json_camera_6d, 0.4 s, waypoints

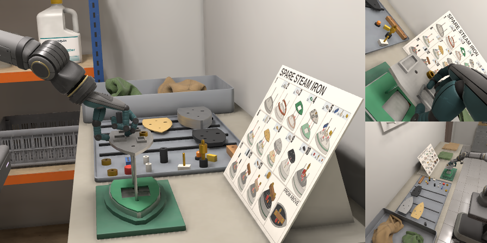R -136 38 1197, 15 97 21, 97 -18 16, 20, tips 13 17 91, 14 61 92, 5 38 53. Base. Camera 467, -4 -97 -24
{"arm": {"position": [-0.136, 0.038, 1.197], "rotation": [-0.191, -0.180, 0.965, 0.970, -0.184, 0.157], "gripper": 0.020, "thumb": [0.013, 0.017, 0.091], "index": [0.014, 0.061, 0.092], "middle": [0.005, 0.038, 0.053]}, "base": [0.000, 0.000, 0.000]}

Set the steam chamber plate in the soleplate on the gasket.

{"arm": {"position": [-0.135, 0.049, 1.200], "rotation": [-0.190, -0.179, 0.965, 0.970, -0.186, 0.157], "gripper": 0.005, "thumb": [0.014, 0.030, 0.086], "index": [0.016, 0.048, 0.086], "middle": [0.005, 0.038, 0.053]}, "base": [0.000, 0.000, 0.000]}
